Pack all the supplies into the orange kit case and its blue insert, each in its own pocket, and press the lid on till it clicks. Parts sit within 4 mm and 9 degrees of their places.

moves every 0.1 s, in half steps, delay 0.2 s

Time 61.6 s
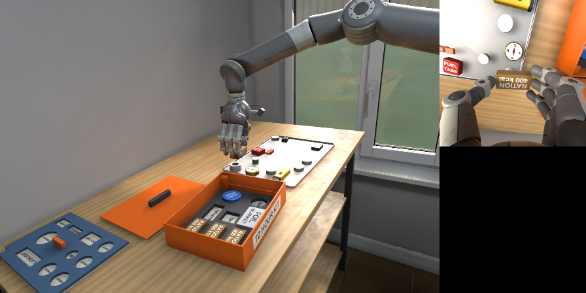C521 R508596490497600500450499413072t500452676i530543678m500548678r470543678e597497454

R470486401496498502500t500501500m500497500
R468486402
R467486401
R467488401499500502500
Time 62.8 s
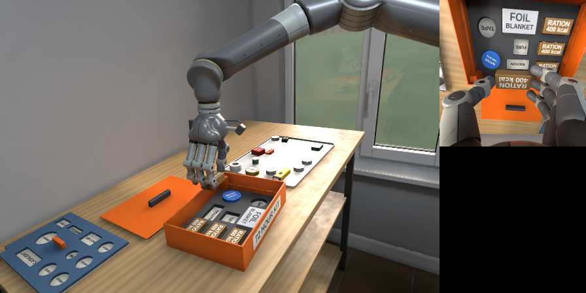C521 R487591428495600497452495413072t500452676i530544678m500548678r470543678e583491432

R500504497
hold
R500500500
hold
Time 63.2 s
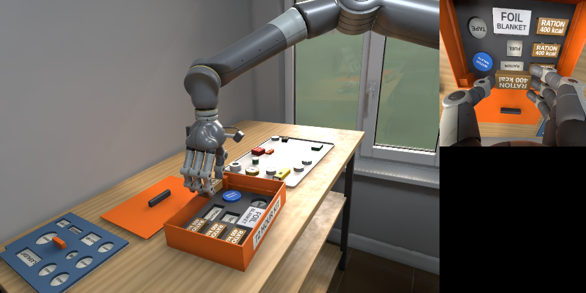C521 R486594426495600497452495413072t500452676i530544678m500548678r470543678e583491432

hold
hold
R502510501
R500524500
R500542500
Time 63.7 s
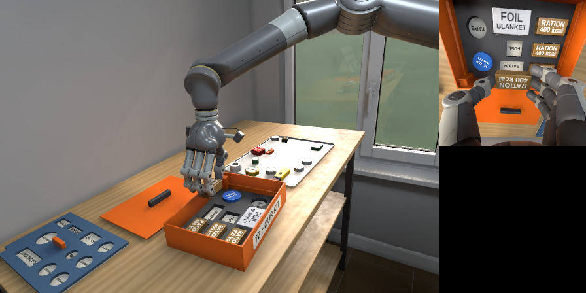C521 R486595426495600497452495413072t500452676i530544678m500548678r470543678e583492432

R500552500
R502550501
R500540500
R501528498
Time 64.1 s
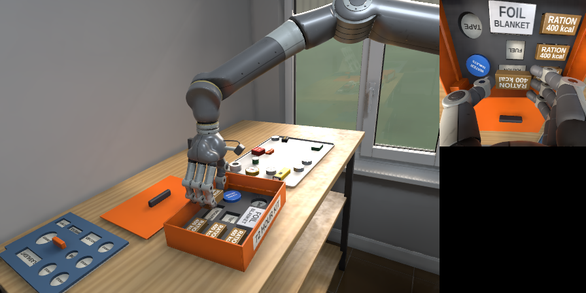C521 R486605426495600497452495413072t500452676i530544678m500548678r470543678e581497432

R501518498
R500512500
R500512500
hold
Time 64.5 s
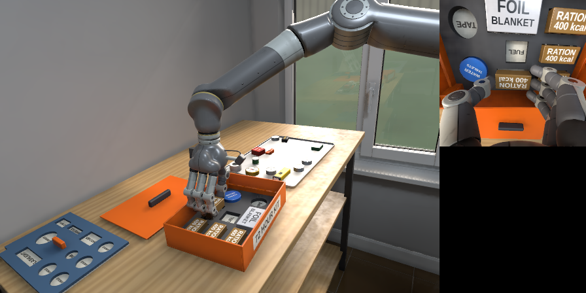C521 R486610426495600497452495413072t500452676i530544678m500548678r470543678e580500432

R500502500
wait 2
Rt500501500m500498500
Rt500501500m500499500
Rt500498500i500502500m500502500r500502500
